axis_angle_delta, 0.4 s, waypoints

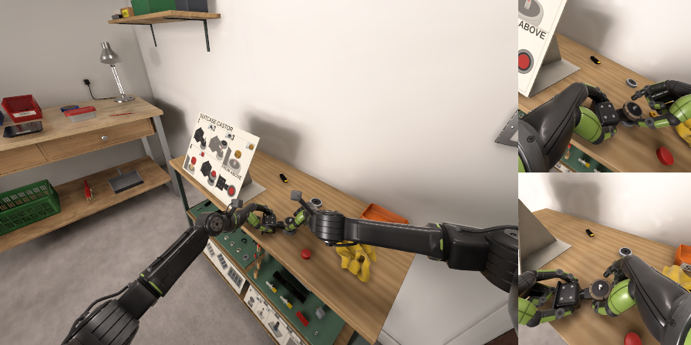R 581 -130 53, 31 48 -82, 84 -54 0, 35, tips 15 13 124, 15 82 126, 6 44 74, -10 41 66, -21 39 60. L 593 -55 31, -9 -82 -57, -99 11 -1, 45, tips 16 -17 124, 25 -77 125, 8 -77 125, -10 -43 56, -22 -41 51. Base. Camera 110 -3 574, 83 -2 -56, -3 -100 0

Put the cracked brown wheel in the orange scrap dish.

right position: 0.1 0.2 -0.7; gripper: 4.1; thumb: 0.0 -0.4 0.0; index: 0.0 0.3 0.0; middle: 0.1 0.0 0.1; ring: 0.0 0.0 0.0; little: 0.0 0.0 0.1
left position: -0.2 0.0 -1.0; rotation: 0.94 0.17 -0.31 0.6; gripper: 3.0; thumb: 0.2 -5.3 -2.5; index: -0.4 3.0 -0.9; middle: -0.3 2.9 -1.2; ring: 0.0 0.0 0.0; little: 0.0 0.0 0.0
base: 0.0 0.0 0.0
